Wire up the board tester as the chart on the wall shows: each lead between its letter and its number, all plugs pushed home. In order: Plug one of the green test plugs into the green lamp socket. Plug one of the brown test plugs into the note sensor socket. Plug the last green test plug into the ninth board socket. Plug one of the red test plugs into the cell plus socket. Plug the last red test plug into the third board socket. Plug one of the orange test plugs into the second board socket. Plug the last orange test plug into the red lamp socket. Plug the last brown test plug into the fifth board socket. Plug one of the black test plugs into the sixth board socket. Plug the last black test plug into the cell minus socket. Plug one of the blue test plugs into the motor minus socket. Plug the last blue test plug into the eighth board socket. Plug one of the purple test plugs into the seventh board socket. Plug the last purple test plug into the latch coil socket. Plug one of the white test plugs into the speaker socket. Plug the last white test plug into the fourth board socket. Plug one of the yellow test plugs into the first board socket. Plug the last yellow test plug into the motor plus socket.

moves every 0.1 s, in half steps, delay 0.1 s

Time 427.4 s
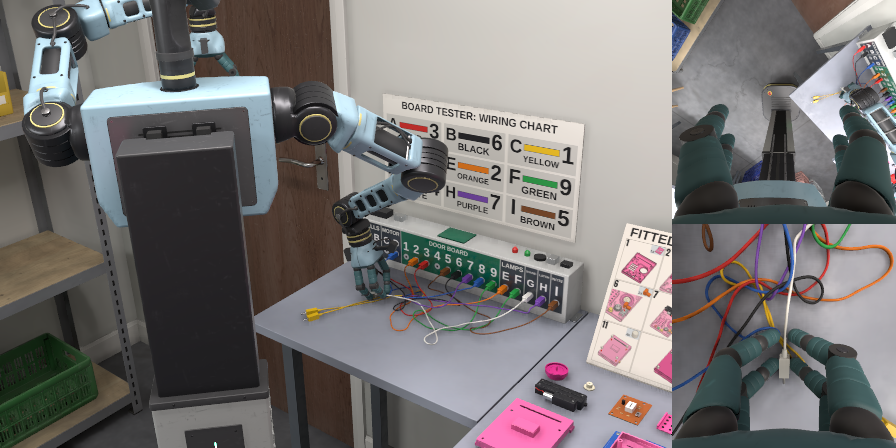C524 R512727662526596488457500410006t518489631i519511631m481513632r481487632e537631619 L422600676500600500599500512111t519566631i519434631m481434631r481566631e355560642

Rt500505500i500495500m500500499r500500499
Rt500505500i500495500
Rt500506500i500494500
Rt500506499i500493499
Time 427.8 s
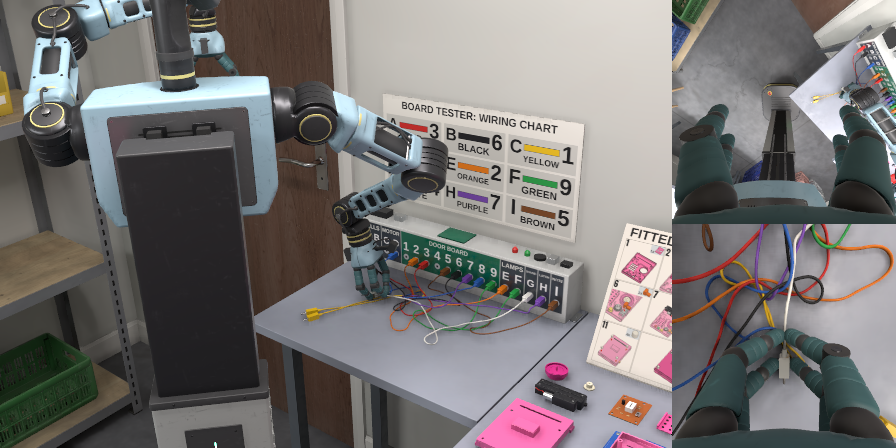C524 R512727662526596488457500410000t518494632i519508632m481514631r481487631e537631619 L422600676500600500599500512111t519566631i519434631m481434631r481566631e355560642

Rt500506497i500491496m500493498r500507498
Rt500517490i500474485m500476489r500524489
Rt500527482i500461470m500463476r500537476
Rt500530478i500457463m500459469r500541469
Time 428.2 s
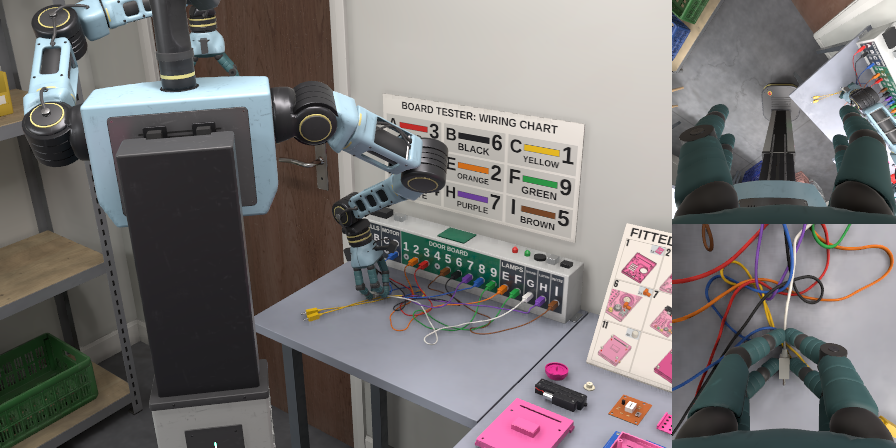C524 R512727662526596488457500410000t518496632i519507633m481512631r481489631e537631619 L422600676500600500599500512111t519566631i519434631m481434631r481566631e355560642

hold
hold
Rt500528480
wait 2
Rt500506495i500481488
Rt500485500i500507499
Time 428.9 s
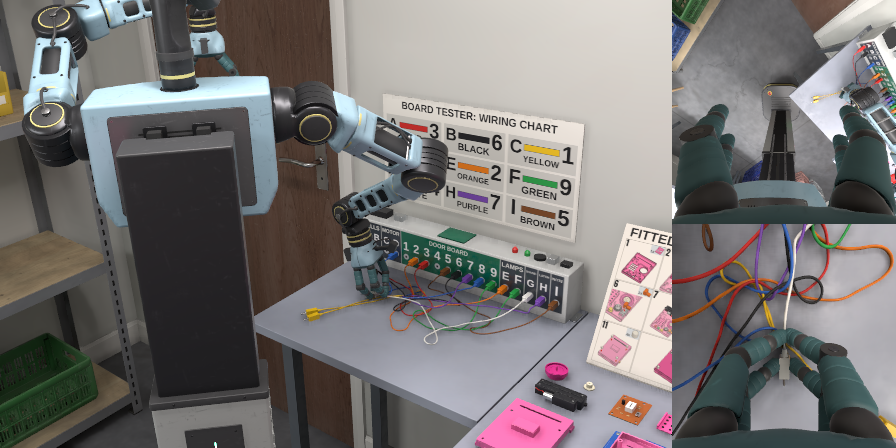C524 R512727662526596488457500410000t518497631i519506632m481511631r481490631e537631619 L422600676500600500599500512111t519566631i519434631m481434631r481566631e355560642

Rt500485500
Ri500507500
Ri500509500
hold
